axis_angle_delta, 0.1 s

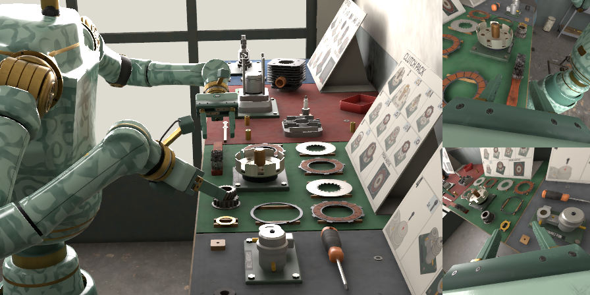R 410 -272 985, 60 56 -58, 63 -77 -9, 66. L 421 263 916, 4 -84 -53, -100 -5 0, 60. Base. Camera 470 -1547 1499, -2 95 -33, 100 1 -3

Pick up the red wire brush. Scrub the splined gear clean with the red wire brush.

right position: 1.6 4.1 0.7; rotation: -0.75 0.53 0.40 6.2
left position: 0.0 -0.1 -1.2; rotation: 0.98 0.22 0.00 0.5
base: 0.0 0.0 0.0
